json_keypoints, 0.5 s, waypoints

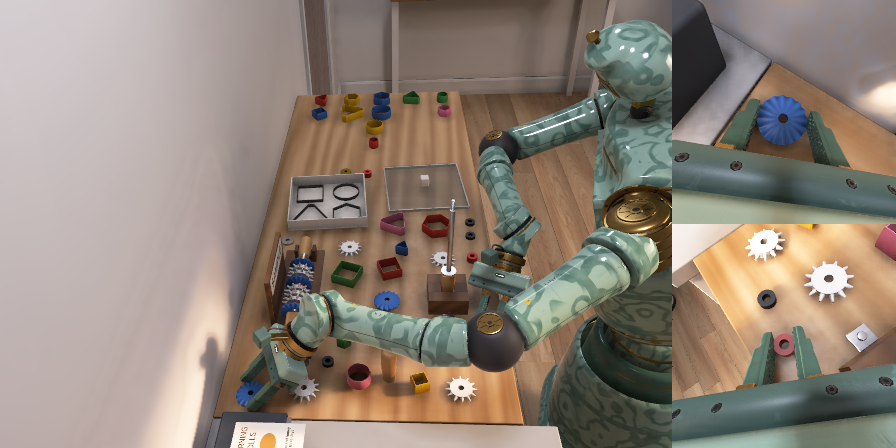R 346 276 16, 11 70 -70, 99 -15 0, 21. L 723 550 16, 57 41 -71, 60 -80 1, 54. Base. Camera 276 1144 937, 31 -73 -61, -94 -35 -6
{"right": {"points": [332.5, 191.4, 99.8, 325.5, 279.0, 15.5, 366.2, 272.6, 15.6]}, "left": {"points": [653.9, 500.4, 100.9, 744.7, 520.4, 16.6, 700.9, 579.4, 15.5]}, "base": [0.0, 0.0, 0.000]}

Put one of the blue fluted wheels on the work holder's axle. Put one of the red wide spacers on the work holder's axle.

{"right": {"points": [333.9, 192.3, 97.7, 337.1, 277.8, 13.0, 356.9, 274.7, 13.0]}, "left": {"points": [655.6, 499.0, 98.3, 743.5, 522.5, 13.8, 705.5, 573.5, 12.5]}}
